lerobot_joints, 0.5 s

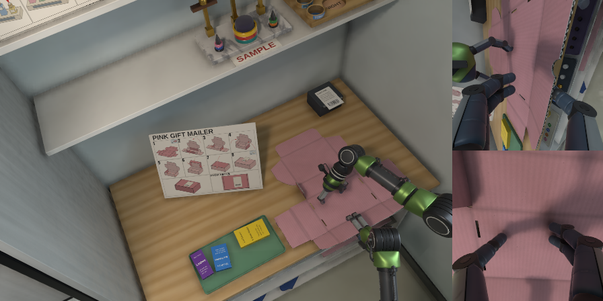R joints -16 50 40 40 -86 94, 696 24 21, 0 0 -100, 17 -98 0, 68, tips 0 -43 145, 12 42 147, -12 42 146. L joints -28 2 115 -3 -103 25, 545 32 52, 80 -7 -60, -60 -2 -80, 45, tips 0 35 146, 12 -27 146, -12 -27 146. Torso joints 537. Base. Camera 181 512 1411, 55 -13 -83, -42 -90 -14
{"right_j1.pos": -15.7, "right_j2.pos": 49.6, "right_j3.pos": 39.9, "right_j4.pos": 39.6, "right_j5.pos": -85.9, "right_j6.pos": 94.0, "right_grip.pos": 54, "right_thumb_x.pos": 0.0, "right_thumb_y.pos": -43.1, "right_thumb_z.pos": 145.2, "right_index_x.pos": 11.5, "right_index_y.pos": 42.2, "right_index_z.pos": 147.2, "right_middle_x.pos": -11.5, "right_middle_y.pos": 42.2, "right_middle_z.pos": 146.5, "left_j1.pos": -27.6, "left_j2.pos": 1.7, "left_j3.pos": 114.6, "left_j4.pos": -2.5, "left_j5.pos": -103.1, "left_j6.pos": 24.9, "left_grip.pos": 36, "left_thumb_x.pos": 0.0, "left_thumb_y.pos": 35.1, "left_thumb_z.pos": 146.0, "left_index_x.pos": 11.5, "left_index_y.pos": -27.4, "left_index_z.pos": 146.4, "left_middle_x.pos": -11.5, "left_middle_y.pos": -27.4, "left_middle_z.pos": 146.4, "t1.pos": 537.0, "forward.pos": 0.0, "left.pos": 0.0, "turn_left.pos": 0.0}

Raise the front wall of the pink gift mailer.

{"right_j1.pos": -15.5, "right_j2.pos": 49.5, "right_j3.pos": 38.2, "right_j4.pos": 40.3, "right_j5.pos": -85.0, "right_j6.pos": 92.4, "right_grip.pos": 55, "right_thumb_x.pos": 0.0, "right_thumb_y.pos": -44.4, "right_thumb_z.pos": 146.2, "right_index_x.pos": 11.5, "right_index_y.pos": 42.3, "right_index_z.pos": 146.7, "right_middle_x.pos": -11.5, "right_middle_y.pos": 41.5, "right_middle_z.pos": 146.8, "left_j1.pos": -22.7, "left_j2.pos": 7.4, "left_j3.pos": 108.0, "left_j4.pos": -2.2, "left_j5.pos": -94.1, "left_j6.pos": 15.9, "left_grip.pos": 27, "left_thumb_x.pos": 0.0, "left_thumb_y.pos": 22.7, "left_thumb_z.pos": 144.0, "left_index_x.pos": 11.5, "left_index_y.pos": -27.5, "left_index_z.pos": 146.9, "left_middle_x.pos": -11.5, "left_middle_y.pos": -27.5, "left_middle_z.pos": 146.9, "t1.pos": 536.5, "forward.pos": 0.0, "left.pos": 0.0, "turn_left.pos": 0.0}
